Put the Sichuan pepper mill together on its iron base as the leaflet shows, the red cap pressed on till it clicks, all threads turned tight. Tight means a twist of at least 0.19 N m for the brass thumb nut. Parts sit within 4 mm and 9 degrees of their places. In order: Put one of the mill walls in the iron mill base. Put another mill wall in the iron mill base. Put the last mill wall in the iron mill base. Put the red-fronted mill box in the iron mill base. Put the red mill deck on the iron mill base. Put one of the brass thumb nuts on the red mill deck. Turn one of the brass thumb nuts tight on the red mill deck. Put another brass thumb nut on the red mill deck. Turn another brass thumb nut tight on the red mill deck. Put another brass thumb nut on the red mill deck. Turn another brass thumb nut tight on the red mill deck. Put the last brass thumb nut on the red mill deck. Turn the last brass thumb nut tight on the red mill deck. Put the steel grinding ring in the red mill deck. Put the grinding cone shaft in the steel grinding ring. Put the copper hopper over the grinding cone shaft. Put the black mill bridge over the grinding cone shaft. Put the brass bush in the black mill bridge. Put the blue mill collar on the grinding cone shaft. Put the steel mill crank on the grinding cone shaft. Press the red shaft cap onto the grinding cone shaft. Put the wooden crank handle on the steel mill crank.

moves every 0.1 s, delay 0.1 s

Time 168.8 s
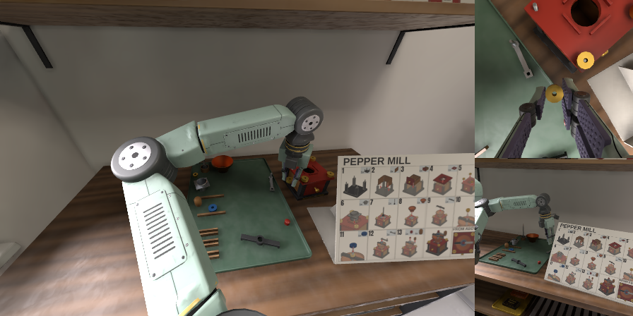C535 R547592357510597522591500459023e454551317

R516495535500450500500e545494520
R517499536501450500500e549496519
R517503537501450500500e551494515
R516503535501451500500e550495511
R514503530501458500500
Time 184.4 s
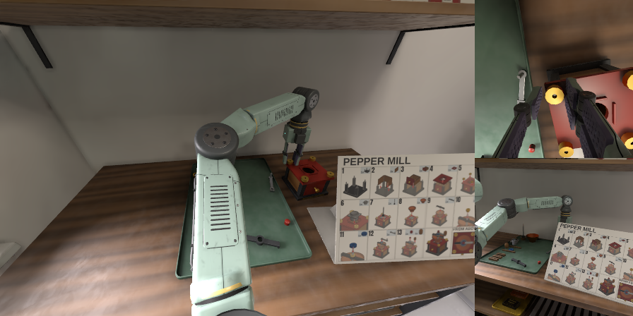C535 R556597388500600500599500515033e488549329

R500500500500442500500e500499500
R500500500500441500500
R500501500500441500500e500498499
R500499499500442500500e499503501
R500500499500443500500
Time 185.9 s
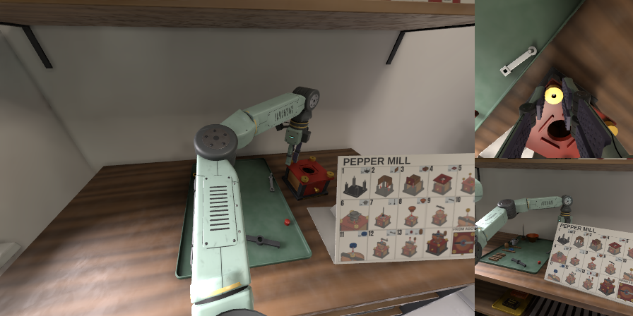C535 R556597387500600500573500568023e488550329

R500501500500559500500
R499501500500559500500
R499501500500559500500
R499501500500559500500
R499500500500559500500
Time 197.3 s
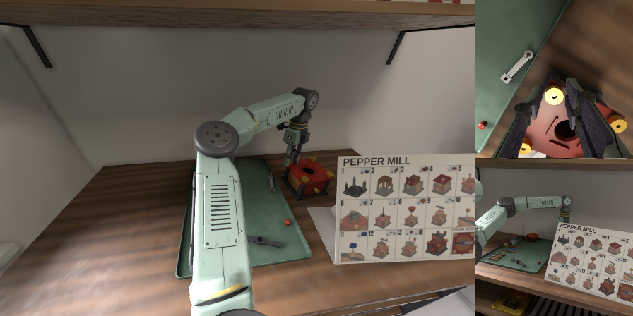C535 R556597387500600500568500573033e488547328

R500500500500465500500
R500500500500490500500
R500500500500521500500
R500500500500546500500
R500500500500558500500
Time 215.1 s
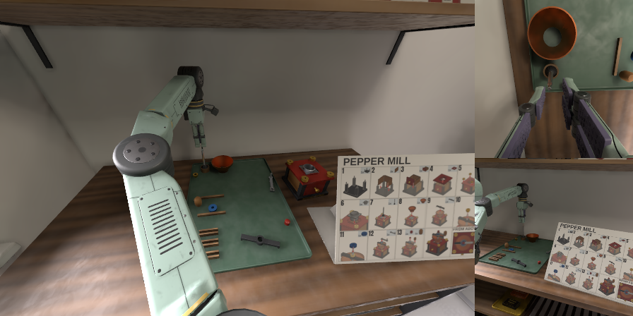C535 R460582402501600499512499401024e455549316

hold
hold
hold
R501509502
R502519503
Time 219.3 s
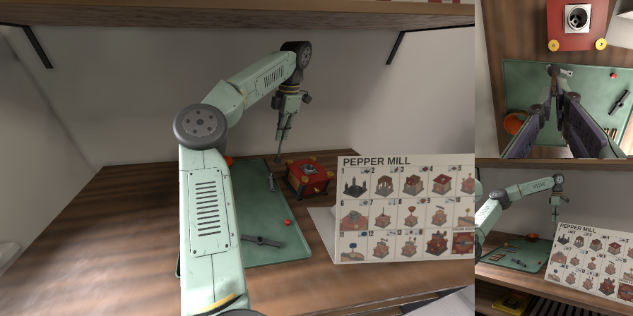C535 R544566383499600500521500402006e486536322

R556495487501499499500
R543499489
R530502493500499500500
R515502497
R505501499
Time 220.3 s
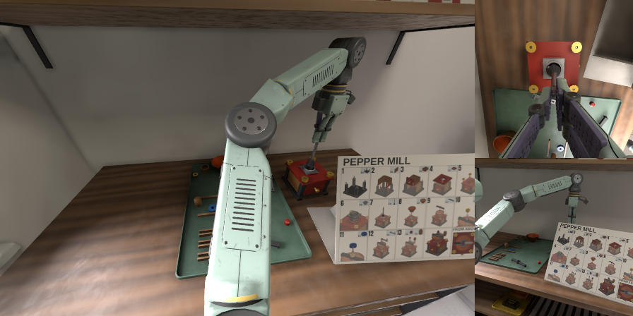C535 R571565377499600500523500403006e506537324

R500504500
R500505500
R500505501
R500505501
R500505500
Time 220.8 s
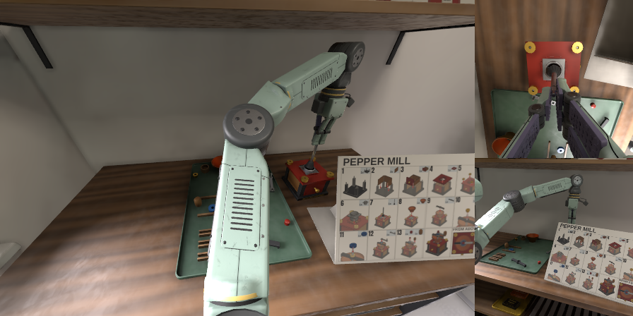C535 R571567377499600500523500403006e505537324

R500505500
R500505500
R500505500
R500505500
R500505499
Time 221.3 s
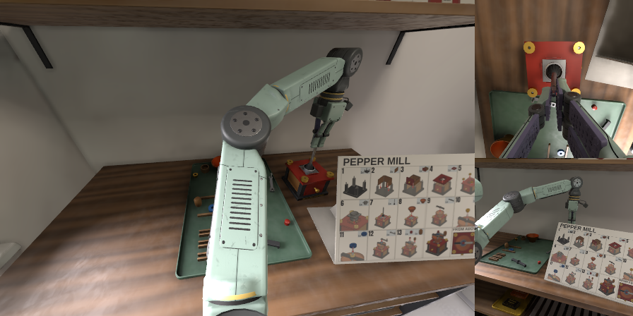C535 R571571377499600500523500403006e504539325

R500505499
R500504500
R500504500
R500505500
R499505500
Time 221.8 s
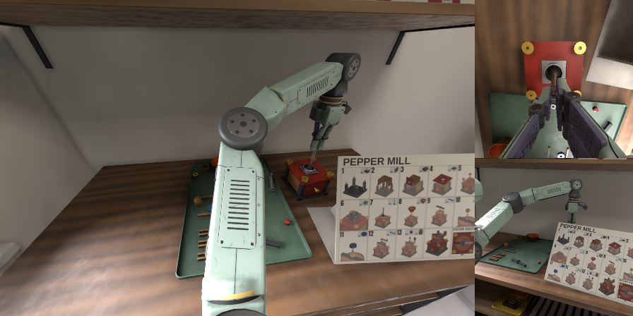C535 R572573377499600500523500403006e503540325

R499505500
R500505500
R501504500
hold
R500500500
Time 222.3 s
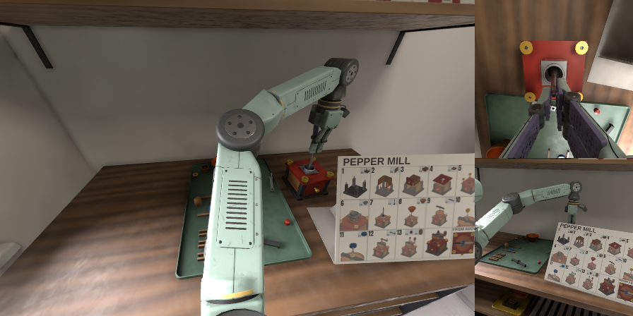C535 R571576377499600500523500403006e502541326

hold
hold
R500500500500500501518
hold
R500500500500500500500
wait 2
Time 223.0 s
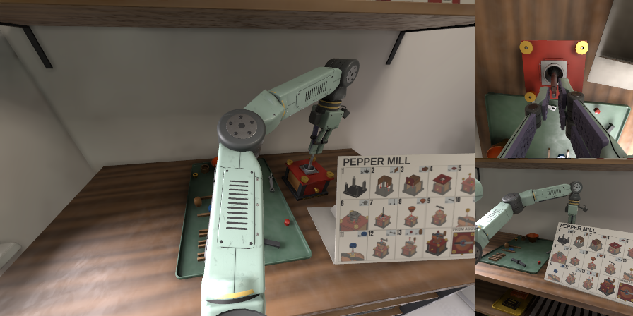C535 R571576377499600500523500403016e502541326

hold
hold
hold
R500484500
R498470500500500500540
R491473502500499500540
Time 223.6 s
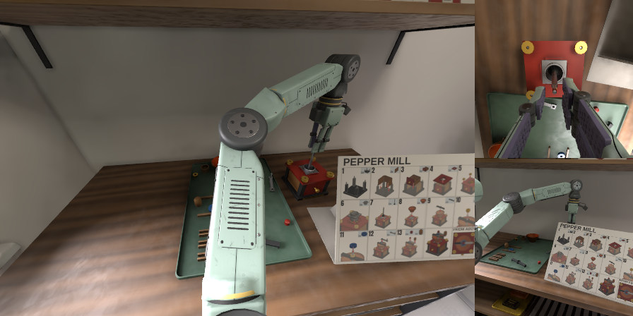C535 R571572377499600500523500403024e503540325

R480486506500498500540
R466502511500496500540
R454512515500495500540
R448520516500494500540
R448525516500494500540
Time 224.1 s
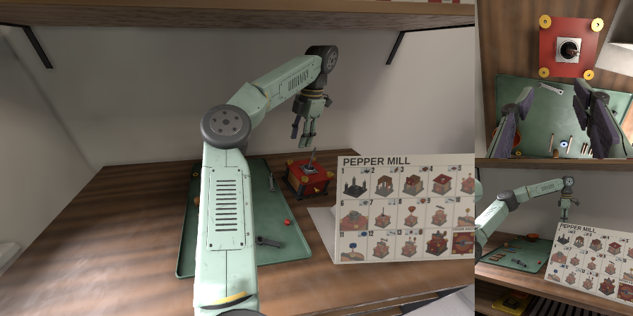C535 R555570382499600500529500404060e495538324

R448526516500494500540e461508496
R448525516500494500540e464508494
R446526517500494500538e466510495
R448526517500494500500
R448526516500494500500
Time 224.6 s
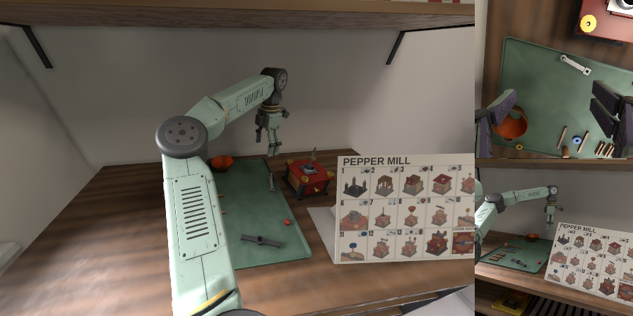C535 R526584391500600500540500408104e473543322

R447526516500494500500
R447526517500494500500
R447526516500494500500
R450525515500494500500
R453523515500495500500
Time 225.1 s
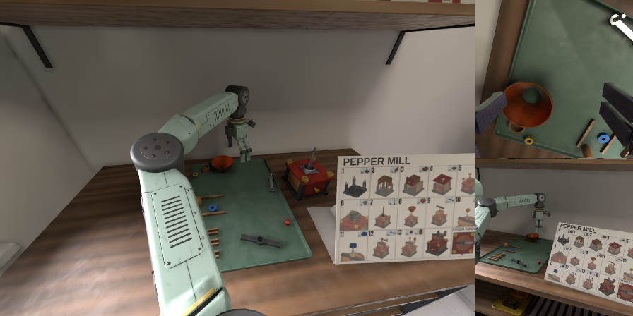C535 R497598400500600500550500413120e460551320

R464518512500496500500
R475513508501497501500
R487506503501498501500
hold
hold
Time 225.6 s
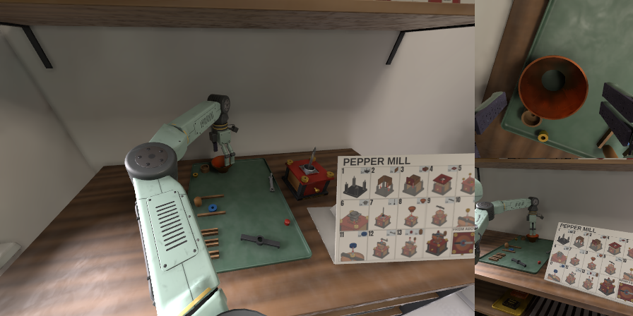C535 R483606404500600500555500417120e455556319

hold
hold
hold
R500507501500495500500
R500515502500491500500
R500518501
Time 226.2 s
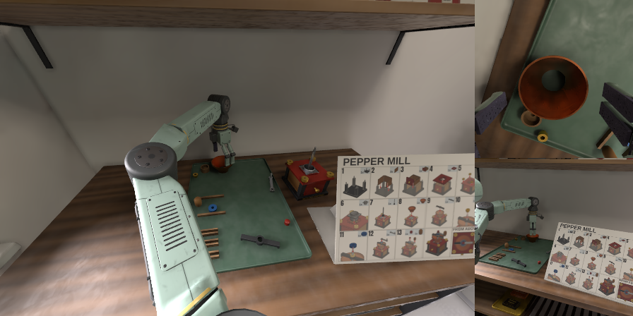C535 R483607405500600500558500418120e455556319

R500514500500498500500
R500508500
hold
hold
hold
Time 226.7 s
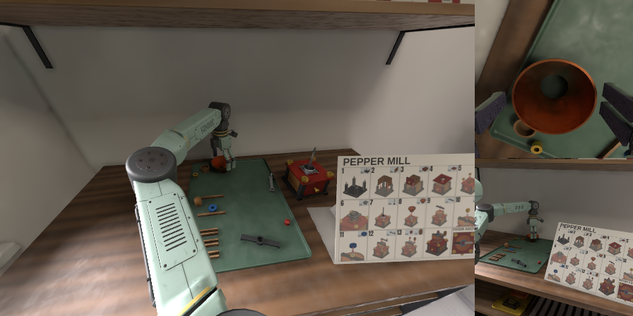C535 R483613405500600500562500422120e454559320

R500499500500500500475
hold
R500500500
hold
hold
hold
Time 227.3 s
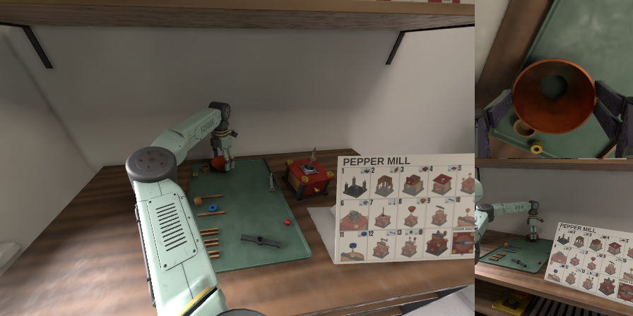C535 R483613405500600500562500422103e454559320

hold
hold
hold
hold
R500494500
R502487499
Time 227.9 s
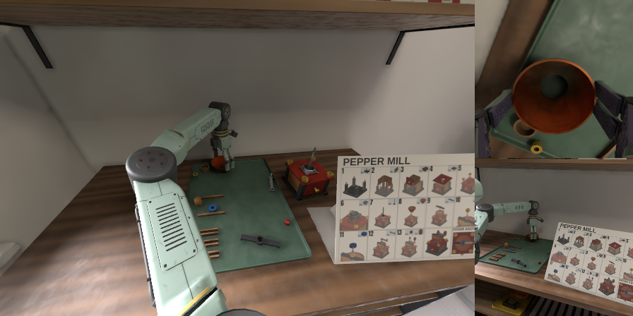C535 R483613405500600500562500422103e454559320

R511476496
R522468493
R536467489
R547468486
R553468484
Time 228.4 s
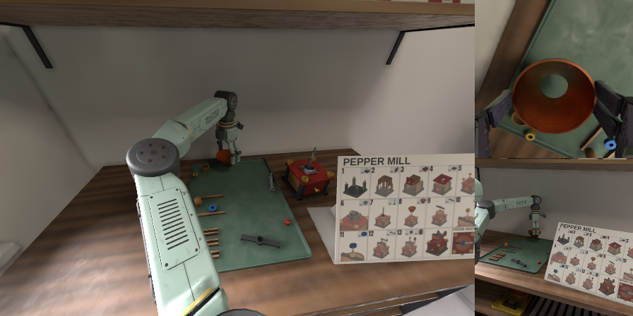C535 R492601402500600500562500422102e458553319

R553467484
R551468485
R552468484
R553468484
R552468484
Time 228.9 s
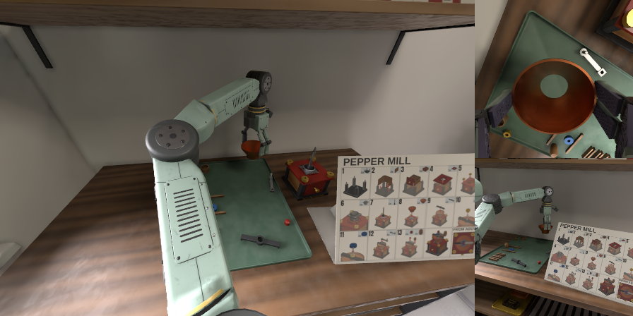C535 R520584393500600500562500422102e470543321

R551469484
R551469484
R552468484
R552471484
R553479484
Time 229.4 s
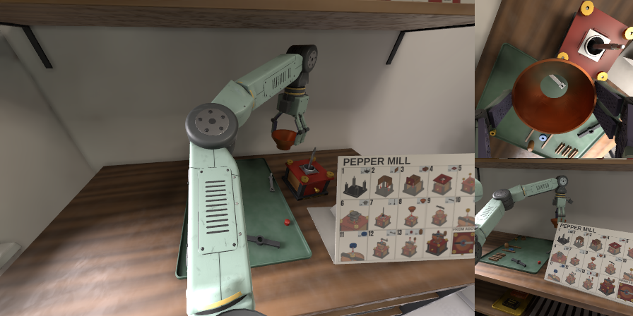C535 R548567385500600500562500422102e491536323

R550489485500500501500
R540497488
R527502492
R513503496
hold
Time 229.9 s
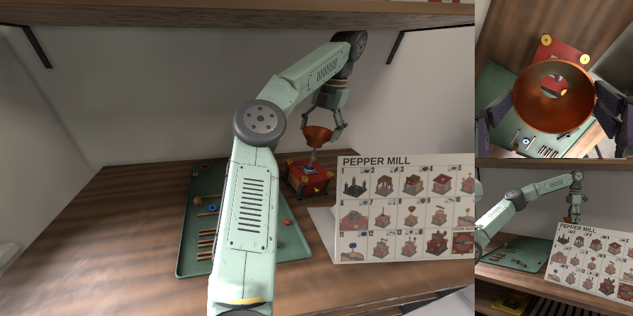C535 R572562378498600500562501422102e511535322

hold
hold
R500503500
R500509500
R500517500
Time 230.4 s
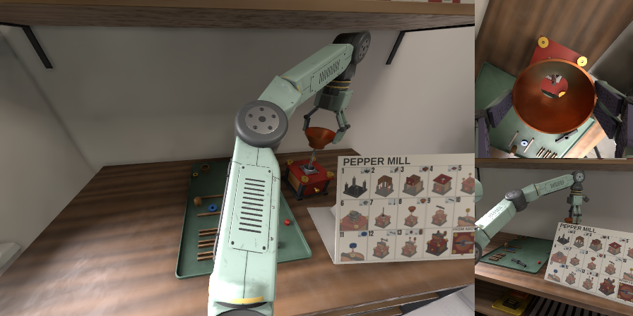C535 R573563377499600500562501422102e511536323

R499522500500500499500
R500526500
R500528500e488506504
R500529500
R499527500
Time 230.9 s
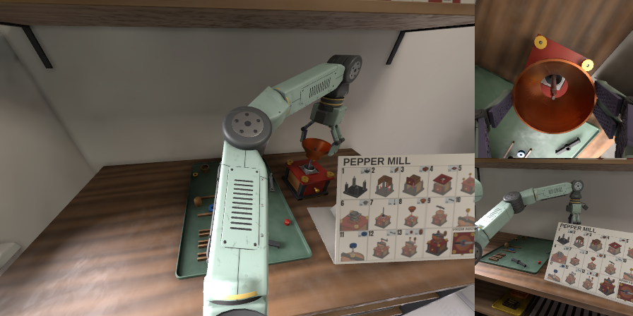C535 R573576378500600500562500422102e504539325

R499524500
R499520500
R500514499
R500508499
R500503500
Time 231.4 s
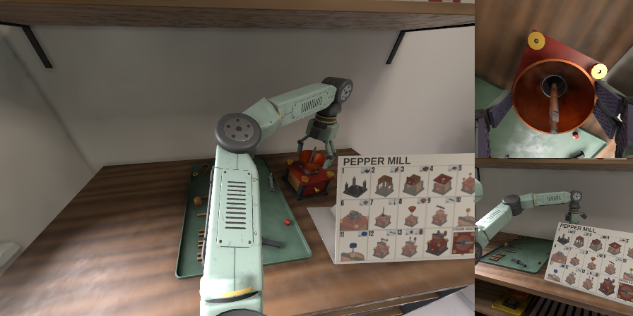C535 R573589378500600500562500422102e500543327

hold
R500499500
hold
R500500500500500500517
hold
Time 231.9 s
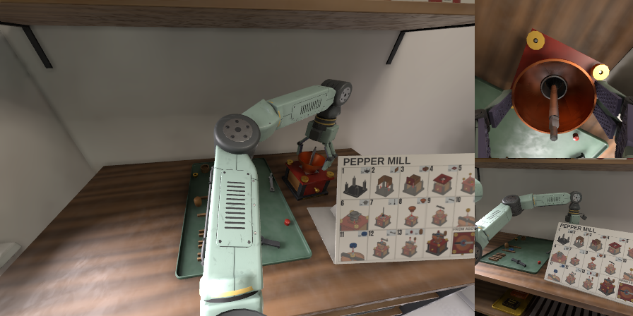C535 R573590378500600500562500422103e499544328

hold
hold
hold
hold
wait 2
R500484500
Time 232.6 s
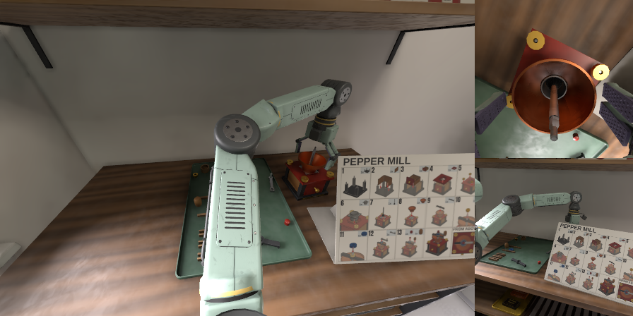C535 R573590378500600500562500422120e499544328

R499468499500501500460
R494465494500504500460
R485473490500508501460e488496497
R471488481500512500460e465500498
R460504472500514500460e445500494
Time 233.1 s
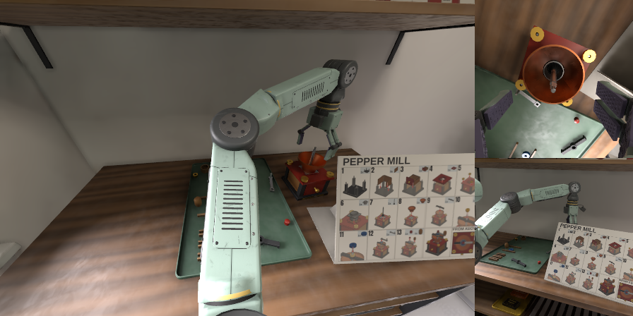C535 R568576374500600500555500417104e499540326

R455516466500515500460
R454525462499517500460
R457529460499517500460
R459530459499517501468
R461530457498517501500
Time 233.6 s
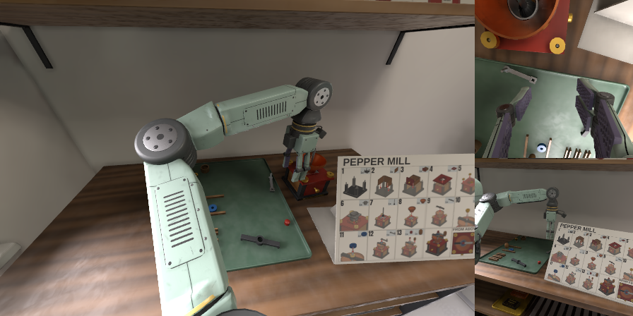C535 R545587355500600502528502404058e466543319

R463531454498517500500
R466531453498517500500
R467531451498518500500
R470529452499517500500e464518472
R474527455499515500500e469514471
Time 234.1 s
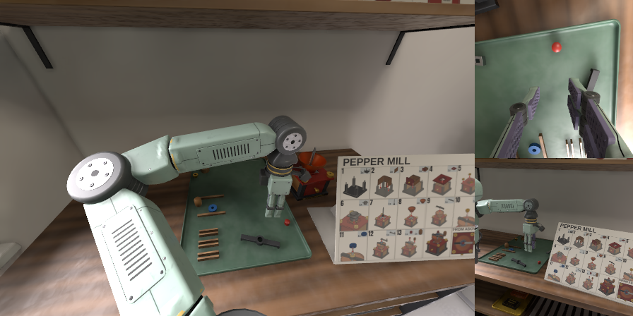C535 R526603330500600501496501400040e441554307

R480522462498512501500e477514479
R487515473498509500500
R494508486
hold
hold
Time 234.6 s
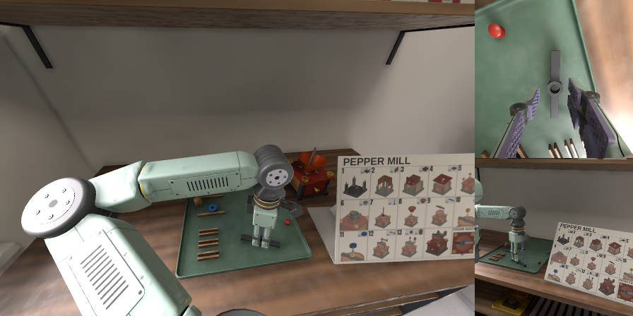C535 R518612315501600500479501402040e430561297

hold
R499508500500501501500
R499515499500502500500
R500516499
R500513499
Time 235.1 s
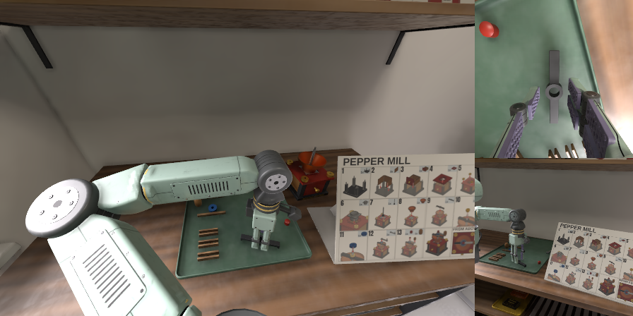C535 R518616315500600500478500402040e430562297

R500507500
hold
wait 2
R500500500500500500477
hold
hold
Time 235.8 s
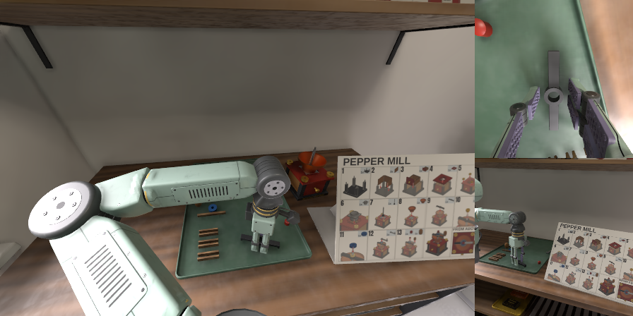C535 R518619315500600500478500402040e429564297

hold
hold
hold
hold
hold
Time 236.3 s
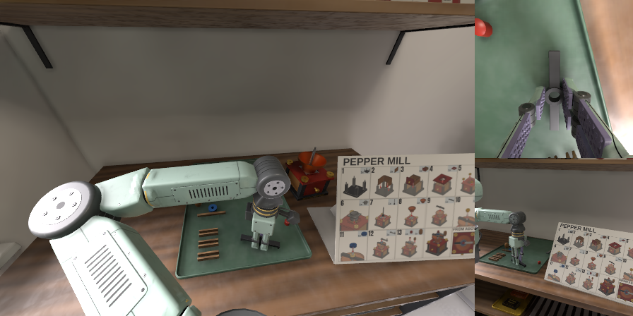C535 R518619315500600500478500402024e429564297

R500500500500500500504
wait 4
R500494500
R501486501
R507475507500498500500
R514466515500495501500
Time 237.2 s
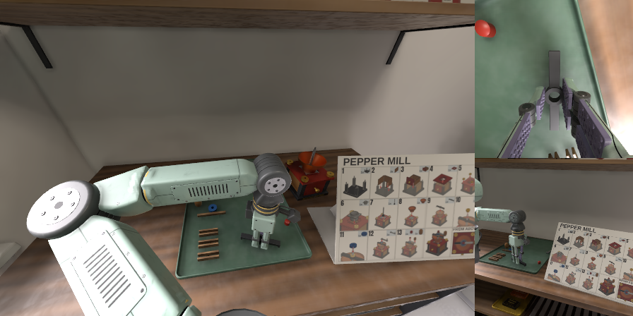C535 R518616315500600500478500402024e429563297

R522459525500493501500
R528456533500492500500
R531456535500491499500
R532456536500491499500
R534459538501491500500
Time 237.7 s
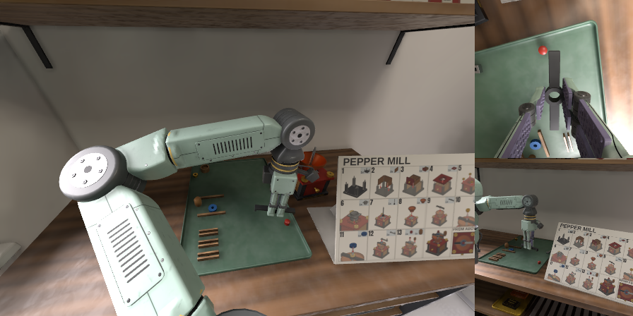C535 R530594329500600499491499400024e444549307

R536465540501492500500e545487524
R538471544501492500500e548497528
R539476546501491500500e551496524
R540478546502491500500
R541478546502491500500
